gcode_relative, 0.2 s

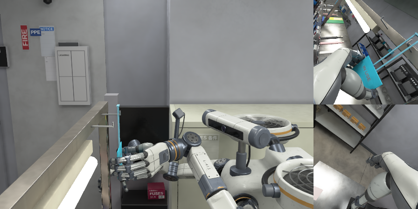R 562 -185 1388, 0 0 -100, 100 0 0, 96, tips 15 -12 123, 21 106 124, 4 106 125, -13 107 122, -28 104 102. L 459 310 1749, 100 -4 -8, -4 -100 -2, 70, tips 16 -3 125, 21 -89 125, 4 -87 125, -13 -90 121, -28 -89 109. Camera 345 1038 2045, 1 -98 -21, -100 -1 0

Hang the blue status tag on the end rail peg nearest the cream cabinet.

T2 G91 G1 X11.5 Y-0.1 Z-4.0 A0.0 B0.0 C0.0 S55.2
